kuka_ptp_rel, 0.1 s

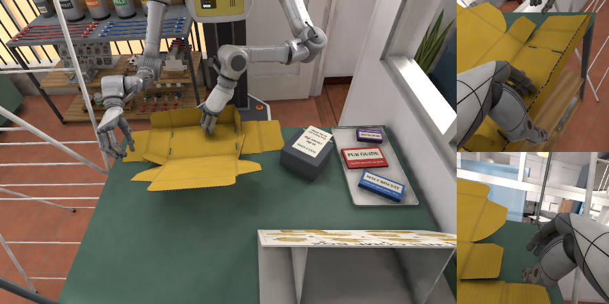R joints 31 17 -2 87 16 -49 33, 822 -283 61, 50 36 -79, 87 -28 42, 32, tips 15 27 134, 25 74 135, 6 75 135, -11 75 131. L joints 55 29 -55 100 50 -73 44, 650 -16 25, -20 -9 -98, -85 51 12, 75, tips 11 -6 134, 24 -97 136, 8 -99 134, -11 -100 130. Torso joints 634. Base. Camera 1401 107 690, -66 -7 -75, -3 100 -7

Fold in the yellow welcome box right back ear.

R: PTP_REL {A1 -0.03, A2 0.01, A3 0.01, A4 0.06, A5 0.02, A6 -0.02, A7 0.00}
R: GRIP(31.7)
L: PTP_REL {A1 0.03, A2 -0.05, A3 -0.01, A4 0.05, A5 -0.04, A6 -0.07, A7 0.09}
L: GRIP(70.1)
L: SET_middle({middle_x 0.0, middle_y 1.9, middle_z 1.0})
L: SET_ring({ring_x 0.0, ring_y 4.0, ring_z -0.1})
